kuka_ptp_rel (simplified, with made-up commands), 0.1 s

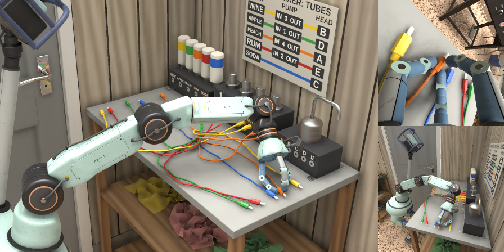R joints 20 45 38 -42 85 154, 580 -384 19, -23 -69 -69, -93 -5 36, 18, tips 0 -16 146, 15 9 146, -15 9 147. Torso joints 25. Base. Camera -454 -1343 975, 51 71 -48, 82 -58 1

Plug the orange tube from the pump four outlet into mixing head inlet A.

PTP_REL {A1 -0.01, A2 0.02, A3 0.10, A4 -0.01, A5 -0.08, A6 0.09}
GRIP(11.3)
SET_thumb({thumb_x 0.0, thumb_y 1.6, thumb_z 0.3})
SET_index({index_x -1.4, index_y -0.8, index_z 0.0})
SET_middle({middle_x 1.5, middle_y -1.0, middle_z 0.0})
